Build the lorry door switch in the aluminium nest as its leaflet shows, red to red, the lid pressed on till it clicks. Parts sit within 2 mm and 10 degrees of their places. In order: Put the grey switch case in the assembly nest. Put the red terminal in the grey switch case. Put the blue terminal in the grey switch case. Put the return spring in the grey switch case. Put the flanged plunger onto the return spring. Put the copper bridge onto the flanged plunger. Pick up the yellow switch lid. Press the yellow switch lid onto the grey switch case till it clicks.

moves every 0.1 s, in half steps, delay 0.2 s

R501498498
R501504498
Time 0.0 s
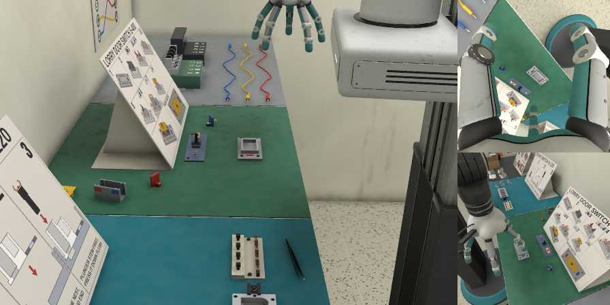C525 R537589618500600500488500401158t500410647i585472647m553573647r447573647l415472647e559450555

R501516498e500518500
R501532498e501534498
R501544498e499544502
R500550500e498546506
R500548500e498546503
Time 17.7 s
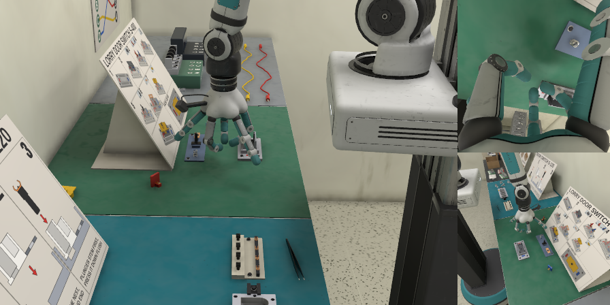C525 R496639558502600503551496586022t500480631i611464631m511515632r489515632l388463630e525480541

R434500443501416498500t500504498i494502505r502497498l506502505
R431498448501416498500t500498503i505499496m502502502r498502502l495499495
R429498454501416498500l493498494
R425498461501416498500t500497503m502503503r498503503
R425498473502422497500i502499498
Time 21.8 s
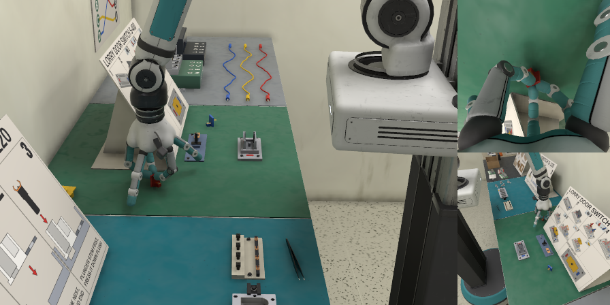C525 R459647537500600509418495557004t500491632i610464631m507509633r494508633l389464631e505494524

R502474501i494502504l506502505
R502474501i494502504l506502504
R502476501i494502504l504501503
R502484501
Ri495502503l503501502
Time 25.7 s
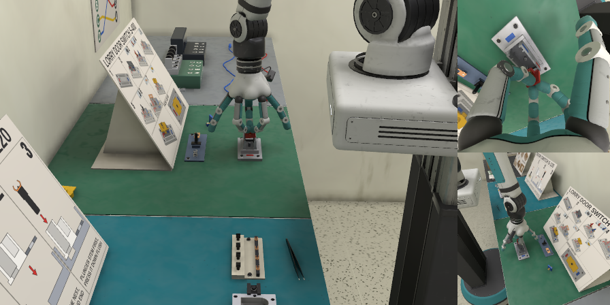C525 R513636578504600492502492400004t500491632i593469643m507509633r494508633l406469643e537480554

R498502499499496497500
R498504499
R501506498
R501506498
hold
R500502500
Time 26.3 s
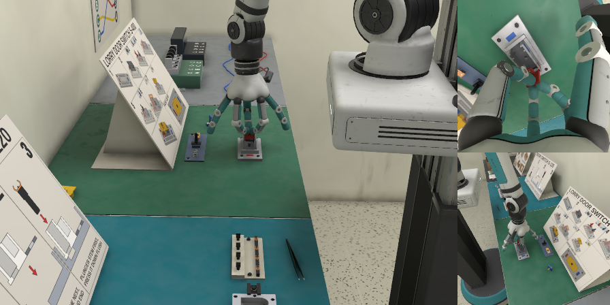C525 R513637578505600492503492400004t500491632i593469643m507509633r494508633l406469643e535481554

R500502500501500503500
R503504499499500509500
R506506499500500514500
R507506500501500517500
R507504500502500516500
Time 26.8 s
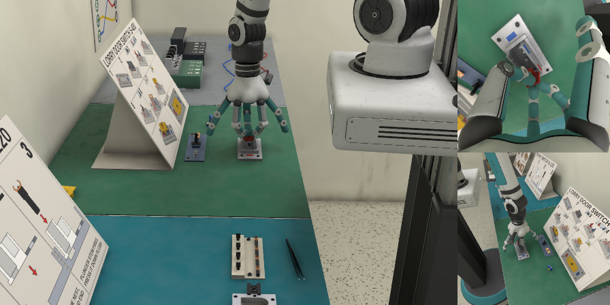C525 R512639578503600492504492400004t500491632i593469643m507509633r494508633l406469643e535481555

R507506500501500510500
R504508500501500506500
R503510499501500503500
R500510500
R500508500
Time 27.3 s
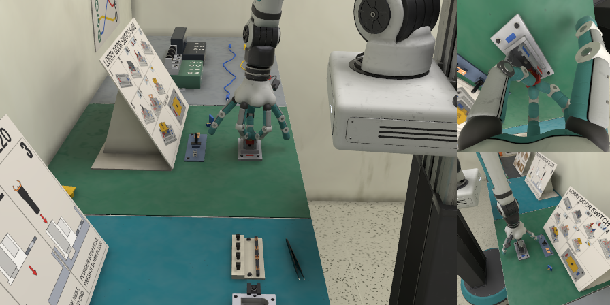C525 R513641578492599493505493400004t500491632i593469643m507509633r494508633l406469643e538482558

hold
hold
Rm498498498
Rt500501499m499499499r501499499
Rt500499500m500501500r500501500
hold
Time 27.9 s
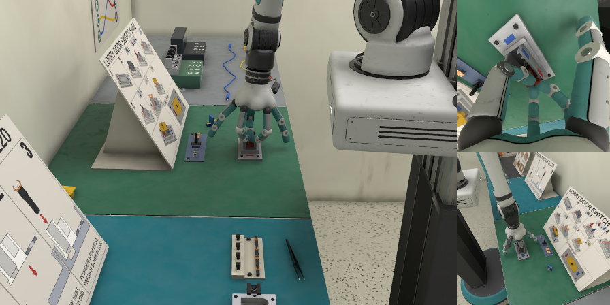C525 R513642578491599493505493400004t500491632i593469643m507509632r494508633l406469643e537483559

Rt500499500m501501500r499501500
Rt500499500m501501500r499501500
Rt500497500m502503500r498503500
Rt500497500m502503500
hold
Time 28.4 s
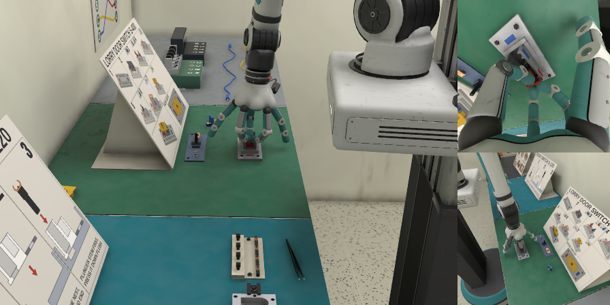C525 R513642578491599493505493400008t500489632i593469643m508510632r492509633l406469643e537483559

hold
R501498498
R501492498
R502484501500502500500t500498500i504499498r499502500l497499498
R496482509498508499500t500495500i511497493m502503500r498504499l489497493
R488484526499518497500i513496491l487496491
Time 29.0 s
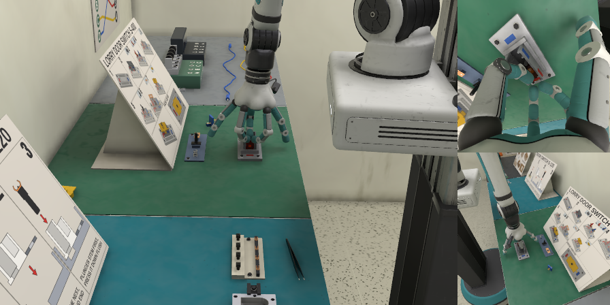C525 R513642578491599493505493400014t500486632i593469643m509513632r491512633l406469643e537483559

R474490552500536496500i513496491l488496491
R460494572500554493500i509497493l491497492
R451496590498564492500i506498495l493498494
R448498599500570493500
R446498606501576491500i502499498
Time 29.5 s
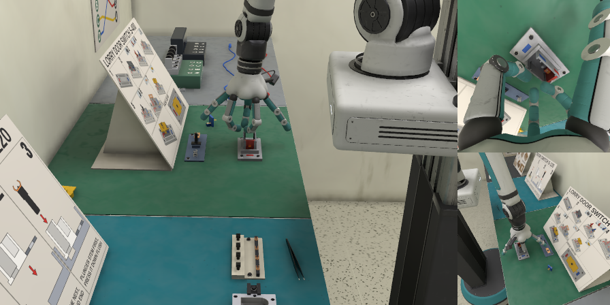C525 R508639588493600494478493403022t500481632i609464633m511515632r489516632l392465633e537483559

R442498608503580492500
R446500601504576493500i501500499
R453502587503566495500
R466504564502548497500
R479506539504530498500
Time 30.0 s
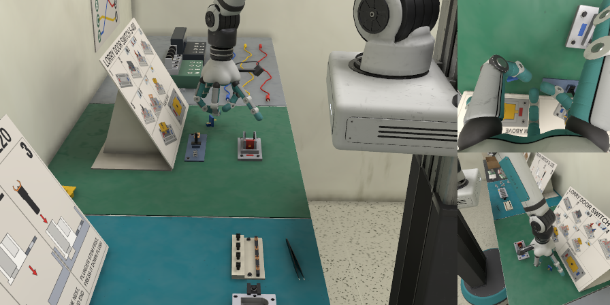C525 R493639616498600498421497439022t500481632i612463630m511516632r489516632l388464629e531495568

R491504518503516499500
R497500505
hold
hold
hold
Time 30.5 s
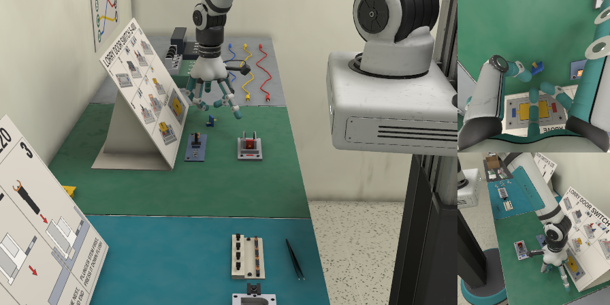C525 R487640627500600499408500462022t500481632i613463629m511516632r489516632l387464629e528502572

hold
R502498497
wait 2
R503500495t500501500r500499500
R504504491
R503510488t500503499i497501503m499498499r501498499l503501503
R503516488500502500500t500501500i501500500m499498500r501499500l500499500
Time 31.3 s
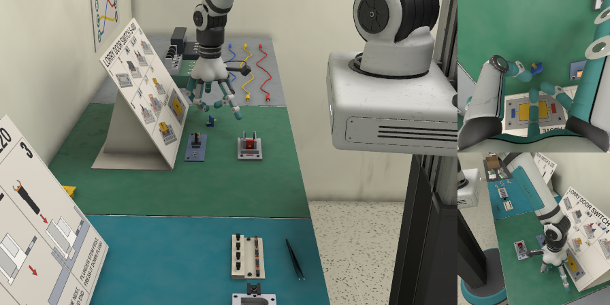C525 R488641626500600500408500461022t500482632i613463629m511516632r489515632l387464629e528502572

R503522492t500501499i499500501m499499499r501499499l501500500
R502524497t500500501i501500499m500500501r500500501l499499499
R501518498t500501500m499500500r500499500l499500499
R502512497t500502499i499500500m499499499r501498499l503501503
R501504498t500499500i503499497m499499500r500500501l499500500
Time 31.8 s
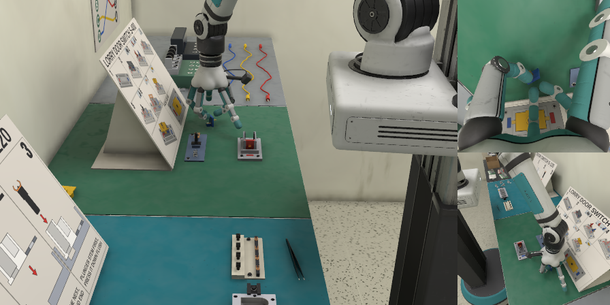C525 R488646624500600499407500462018t500483632i611464631m511514632r490514632l388463629e527504573

Rt500499501m500500501r500500501
Ri503499498
Rt500501501i502499498m500499501r501499500
Rt500505500m497496500r503496500
Rt500505500r503496500
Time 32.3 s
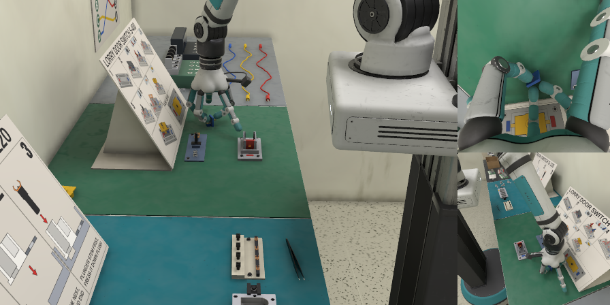C525 R488648624500600500407500462018t500483633i611464631m510514633r490514633l388464630e527505574

Rt500505500i501500499m497496500r503496500
Rt500505500m497496500r503496500
Rt500505500m497496500r504496500
Rt500500499m496495500r504495500
Rt500502497i499500501m498498497r502498497
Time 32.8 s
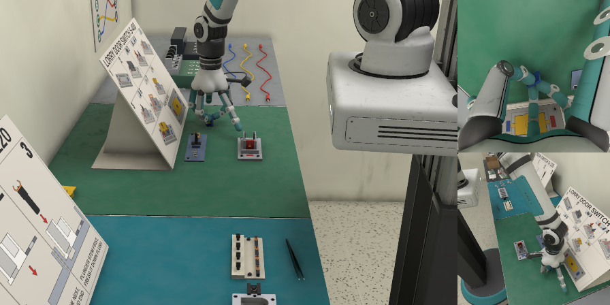C525 R488648624500600500407500462005t500490633i613463629m507509634r493509634l388464630e527505574

Rt500505496i495502505m497498496r503498496l503501502
Ri494502505r503498496l506502505
Ri494502505m497497497l506502505
R501492498i494502505l504501503
R501486498i494502505
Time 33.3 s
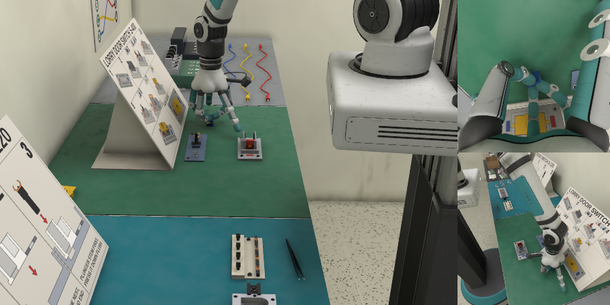C525 R488648624500600500407500462004t500491633i608465634m507508633r493508634l395466636e527505574

R502478497i494502505
R502472497i497501502l499500499
R501472498
R501476498
R501484498
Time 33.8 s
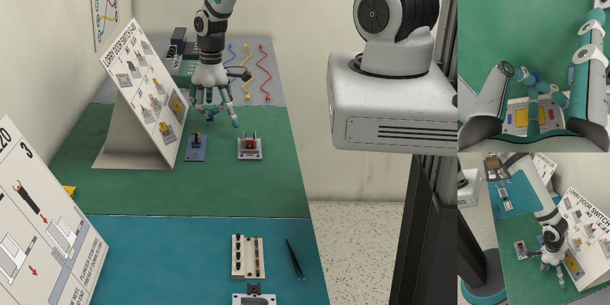C525 R488643624500600500407500462004t500491633i600468640m507508633r493508634l401468641e528503572

hold
hold
hold
R510492488501488498500
R522488474499474497500
R537486450496452495500
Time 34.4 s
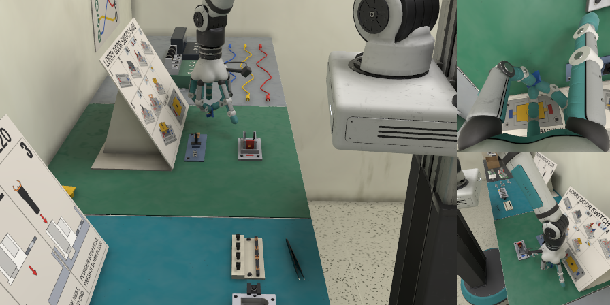C525 R488641624500600500407500462004t500491633i597469642m507508633r493508634l403468642e528501571

R551490428493432493500
R565492411491412492500
R572492399487402491500
R569490404485408493500
R560490418486420496500
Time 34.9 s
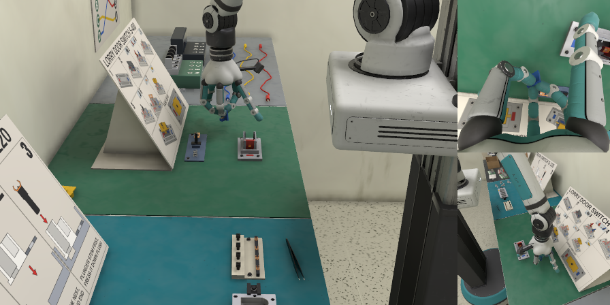C525 R499638609506600497438501421004t500491633i597469642m507508633r493508634l403468642e531492566

R542492442489442495500
R527494465492466497500
R513496484496484500500
Ri505498497m496497496
hold
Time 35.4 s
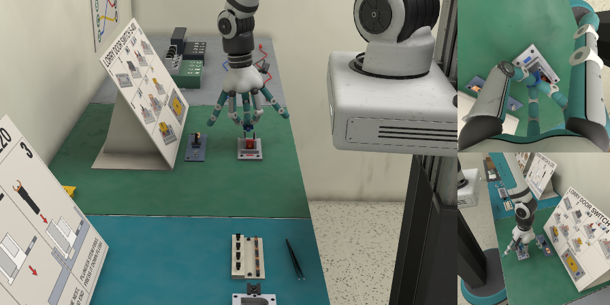C525 R512636591513599493497493400004t500491633i597469642m507508633r493508634l403468642e535484559

hold
Rm497497497
Ri499500500
R503500499
Ri498501501
Ri496502502
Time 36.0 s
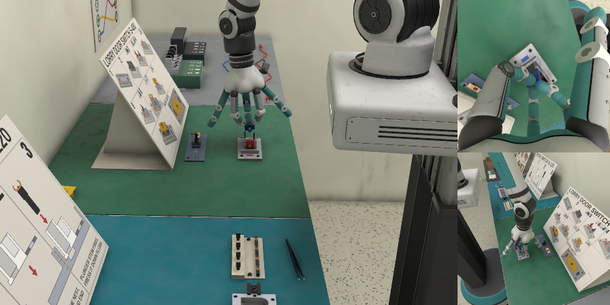C525 R513636590514599492499492400004t500491633i601467639m506509633r493508634l403468642e535484559

Ri495502503
hold
Ri497501502
R502504501
R502508501500498500500
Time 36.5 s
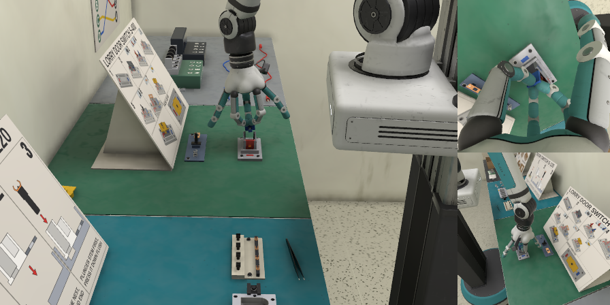C525 R513637590514599492499492400004t500491633i595469642m506509633r493508634l403468642e535484559

R500506500
R498502499
R498500499501500503500
R501502498
R504506498499500509500
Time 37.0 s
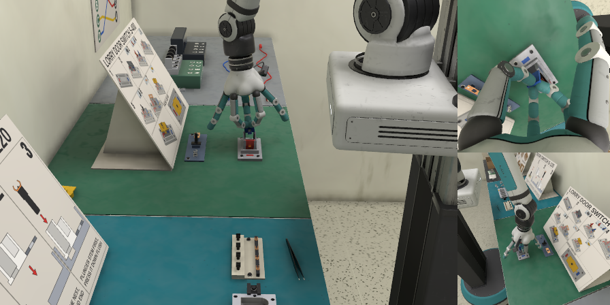C525 R513638590514599492500492400004t500491633i594470643m506509633r494508634l403468642e534485560

R506508499500500514500
R507504500501500517500
R507502500502500516500
R507506500501500510500
R504508500500500507500
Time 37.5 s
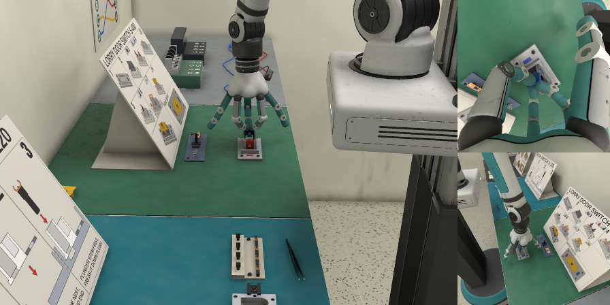C525 R513640590503600492501492400004t500491633i594470643m506509633r494508634l403468642e536485561

R503510499
R501510498
R501506498
hold
hold
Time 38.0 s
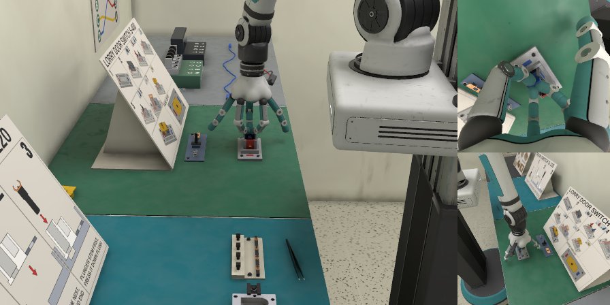C525 R513642590499600492502492400004t500491633i594470643m506509633r494508634l403468642e537486563

Rt500502499m499498499r502498499l498499498
Rt500501500m500499500r500499500l499500500
Rt500499500m500501500r500501500
Rm500501499r499501499
Rt500499499m500501499
Rt500498499i501500499m501501499r499501499
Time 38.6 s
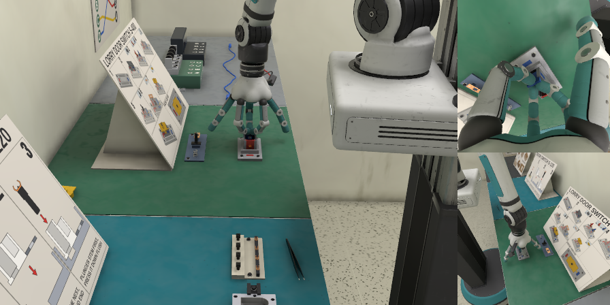C525 R514642590499600493502493400005t500490634i594470643m507509634r493509634l403469642e537486563

Rt500495500m502503500r498503500
Ri502499499r498503500l499499499
Ri509497494r499502500l492497494
Ri513495491l490497493
R501496498i512496491l491497493
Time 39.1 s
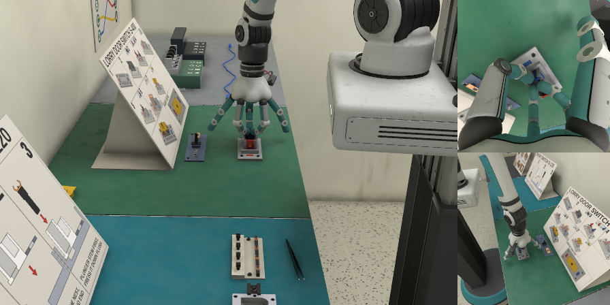C525 R514642590499600493502493400013t500486633i595470642m509512633r491511633l402468641e537486563

R501488498i509497493l494498494
R498484499500506500500t500497499i506498495m502502499r499503499
R492484495501514498500t500495499i504499496m503503499r497504499l494498494
R479488489502528497500t500496500i503499498m502503500l493498493
R464492482502546497500
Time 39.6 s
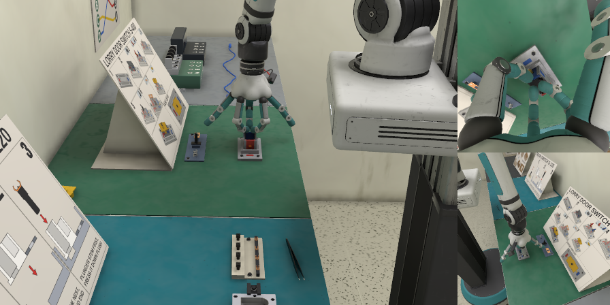C525 R513641590499600493500493400016t500484633i610464632m510513633r491513633l393465635e538485562

R453496477502562497500
R448498474502572497500l496499496
R445498474502576497500
R444498473502578497500
R444498473502578497500
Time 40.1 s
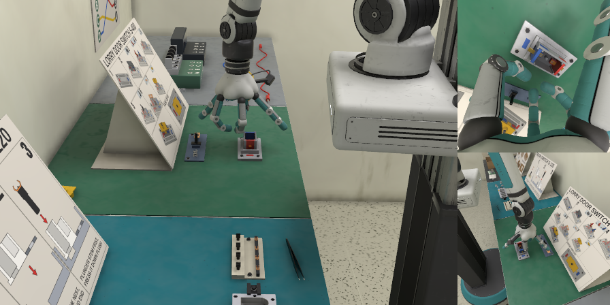C525 R503639585499600495455495411023t500480633i613463629m511516633r488516632l391465632e533484557

R442498472504578498500
R442498472503580499500
R448500474503574499500
R455504478503566499500
R468508484502548501500
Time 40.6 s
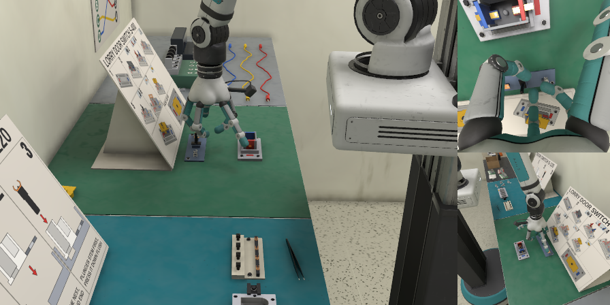C525 R487639578500600498407499463024t500480633i613463629m511516633r488516632l391465633e524486550

R480508490502528501500
R493506496500512500500
R498502499500504500500
R502498501
hold
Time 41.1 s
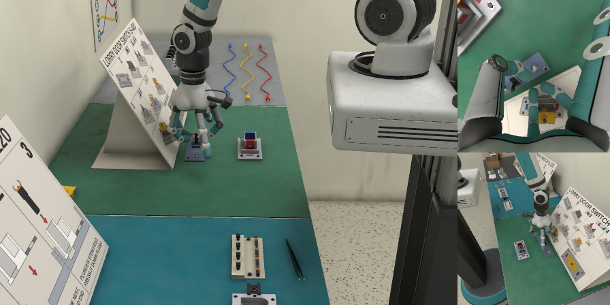C525 R479641574500600500400500500024t500480633i613463629m511516633r488516632l391465633e519489548

hold
hold
R504502498t500501500
R506506494t500502499i498501502m499498499r501499500l498499498
R505512492t500502500i500500499m499499500l496498496
R504518493t500501499i499500500m499499499l496498497
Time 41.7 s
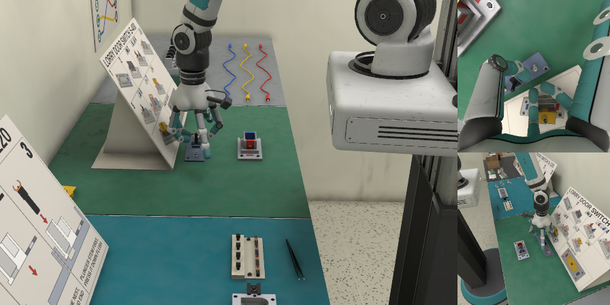C525 R479641574500600500400500501023t500480633i613463629m511516633r488516632l391465633e519489548

R505522496t500502499i497501502m499499499r501499499l499499499
R504524498t500500501i501500499m500500501r501499500l498499498
R503520499t500500501i501500499m500500501
R500512500
Ri501500500l499500499
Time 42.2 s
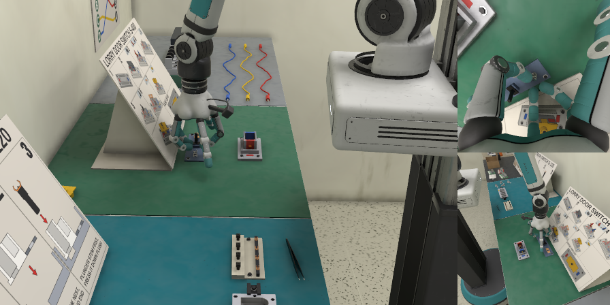C525 R480647573501600500400501501019t500483632i610464631m510514632r489515632l389464631e517492549

R503500499
Rt500502500i501500500m499498500r501499501
Rt500505500m497496500r503496501
Rt500505500m497496500r503496500
Rt500505500m497496500r503495500
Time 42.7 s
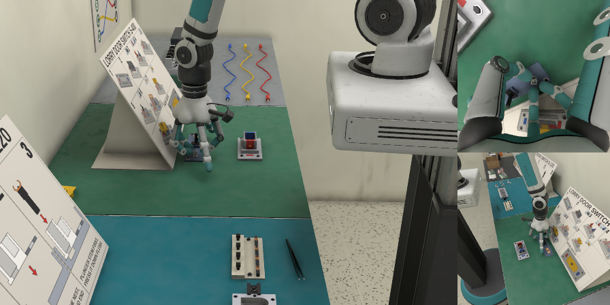C525 R480648573500600500400500501019t500483633i613464629m510514633r490514632l389464631e516493550

Rt500505500m497495500r503495500
Rt500505500m497495500r503496500
Rt500501499m499499499r501499499
Rt500502497i498500501m498499497r502499497l501500500
Ri497501503l502501502
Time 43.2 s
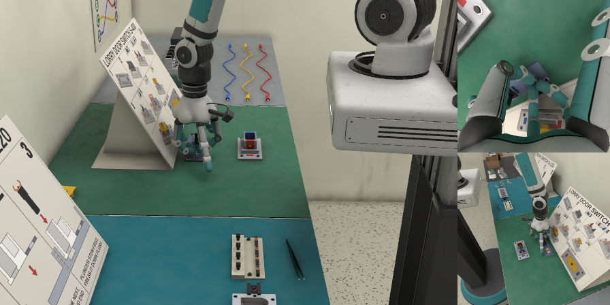C525 R480648573500600500400500501006t500490634i613464630m507509634r493509634l389464631e516493550

R500498500i496501503l502501502
R500494500l501500501
R503488499
R503482499t500501500i495501503l501500501
R503478499
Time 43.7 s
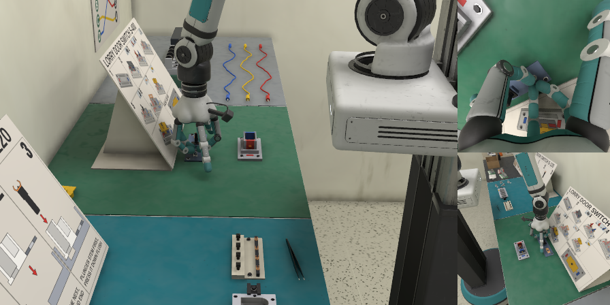C525 R480648573500600500400500501005t500490632i607465634m507509633r493508632l392465634e516493550

R503478499
R502480501i498501502
R500482500
R501488498
hold
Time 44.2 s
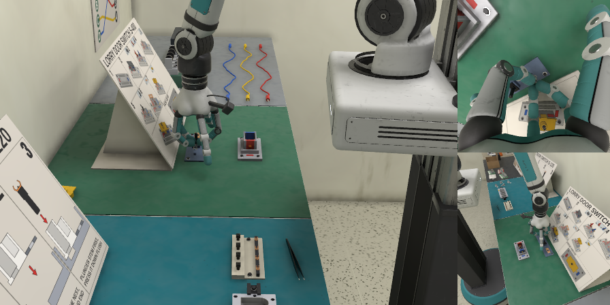C525 R480643573500600500400500501005t500490633i603466637m507509633r493508632l393465634e518489548

hold
hold
R508488503499492502500
R517478506499480502500
R531476511497462501500
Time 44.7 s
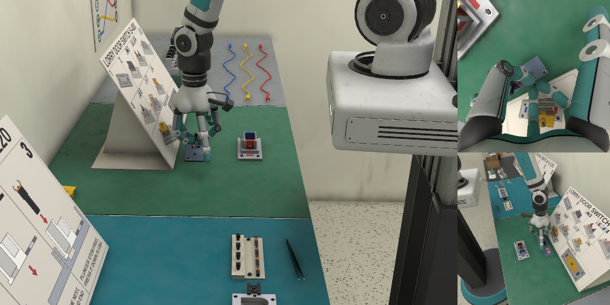C525 R480642573500600500400500500005t500490633i602467638m507509633r493508632l393465634e519488547

R543482514497444501500
R553490518497432501500
R556496520496426502500
R560500522496422502500
R561498520496420502500
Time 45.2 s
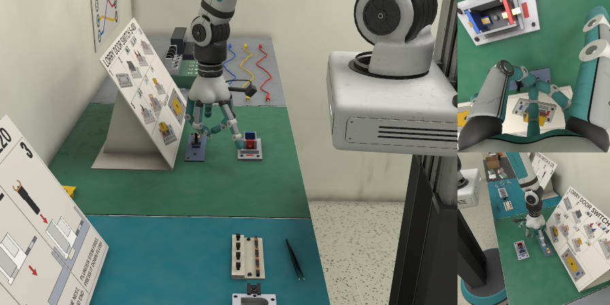C525 R490637577500600498411499455005t500490633i602467638m507509633r493508632l393465634e526484549

R561498520496420502500
R561498520498420503500
R557500518497424505500
R552500515497432505500
R539502513498450503500
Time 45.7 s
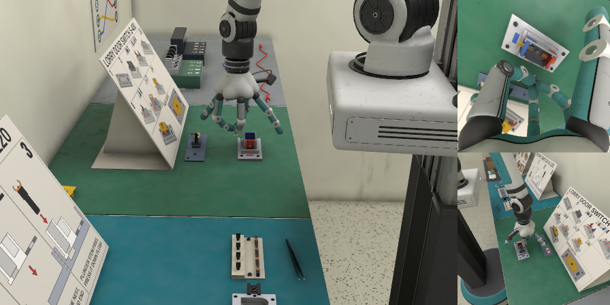C525 R506637582500600494464494407005t500490633i602467638m507509633r493508632l393465634e534482555

R525502509499468502500
R512502503500482500500
R506500499
hold
hold
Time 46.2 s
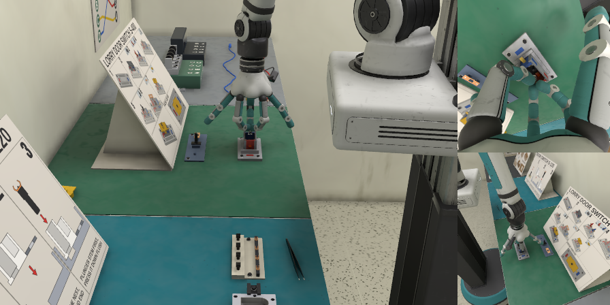C525 R513638585500600492498492400005t500490633i602467638m507509633r493508632l393465634e538482558

R500512500
R500522500
R500522500500498500500
R500512500
R501506498
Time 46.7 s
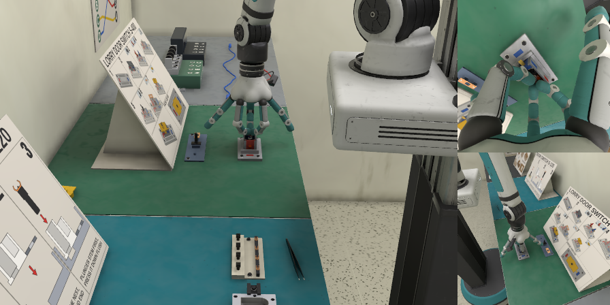C525 R514641585500600492498492400005t500490633i602467638m507509633r493508632l393465634e537484560

R501502498
hold
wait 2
R503500499
hold
Rt500501499
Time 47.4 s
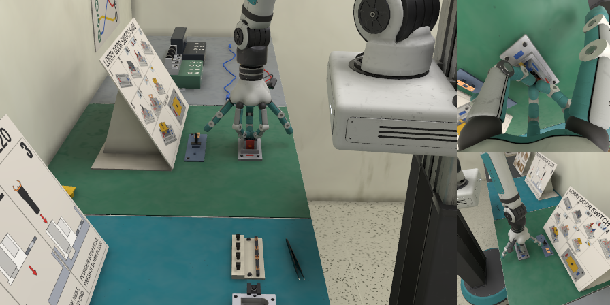C525 R513643585500600492499492400005t500490633i602467638m507509633r493508632l393465634e536485561

hold
hold
Rr502498499
hold
hold
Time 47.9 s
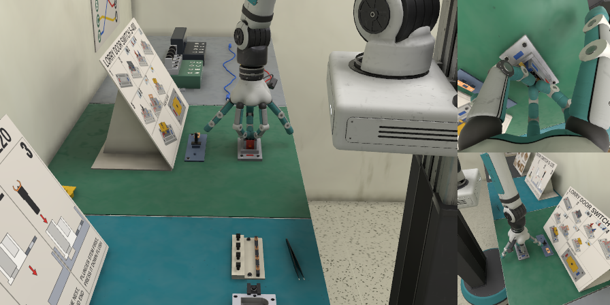C525 R513643585500600492499492400005t500490632i602467638m507509633r493508632l393465634e536485561

hold
hold
Rm499499499r501499499
Rt500500501m499500500r501500500
Rt500499500m500501500r500501500
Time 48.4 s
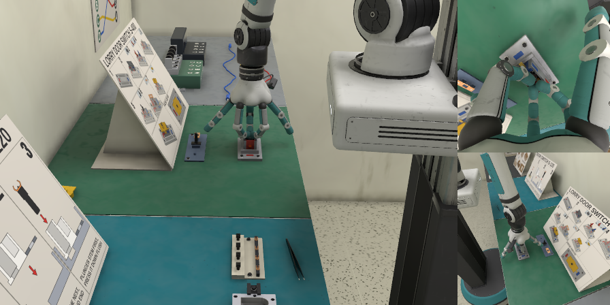C525 R513643585500600492499492400005t500490632i602467638m507509633r493508633l393465634e536485561

Rm501501500r499501500
Rt500498500m501502500r499502500
Rt500497500
R501498498t500496501m502502500r498503500
Rt500496501m502502500
